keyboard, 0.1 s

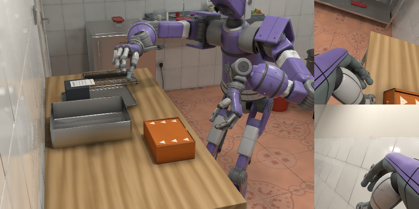R -104 414 1114, -10 64 -76, -40 -73 -56, 30, tips 15 24 124, 23 69 125, 6 69 126, -10 40 66. L 211 627 1174, -73 67 -11, -50 -43 75, 17, tips 15 -31 124, 23 -63 125, 6 -64 125, -10 -40 66. Base. Camera 752, 0 43 90, 100 0 0

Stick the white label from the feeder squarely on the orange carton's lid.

R> a6 r10 w6 q2 j6
